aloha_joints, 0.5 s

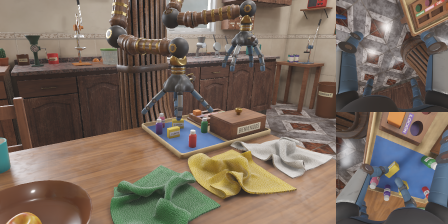R joints 96 17 -98 92 17 -90 44, 523 -370 69, 0 0 -100, 74 -67 0, 32, tips 0 -26 179, 146 0 157, 0 26 179, -146 0 157. L joints -77 43 92 104 -43 -98 66, 580 92 243, 0 0 -100, 0 -100 0, 195, tips 0 110 179, 110 0 179, 0 -110 179, -110 0 179. Torso joints 607. Base. Camera 1151 -1104 389, -65 70 -30, 73 68 0
[-1.348, 0.749, 1.610, 1.808, -0.758, -1.715, 1.157, 1.00, 0.000, 0.110, 0.179, 0.110, 0.000, 0.179, 0.000, -0.110, 0.179, -0.110, 0.000, 0.179, 1.677, 0.296, -1.706, 1.606, 0.289, -1.563, 0.765, 0.16, 0.000, -0.026, 0.179, 0.146, 0.000, 0.157, 0.000, 0.026, 0.179, -0.146, 0.000, 0.157, 0.607, 0.000, 0.000, 0.000]

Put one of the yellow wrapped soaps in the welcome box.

[-1.348, 0.749, 1.610, 1.807, -0.759, -1.715, 1.157, 1.00, 0.000, 0.110, 0.179, 0.110, 0.000, 0.179, 0.000, -0.110, 0.179, -0.110, 0.000, 0.179, 1.675, 0.293, -1.708, 1.593, 0.286, -1.550, 0.763, 0.17, 0.000, -0.026, 0.179, 0.147, 0.000, 0.157, 0.000, 0.026, 0.179, -0.146, 0.000, 0.157, 0.607, 0.000, 0.000, 0.000]
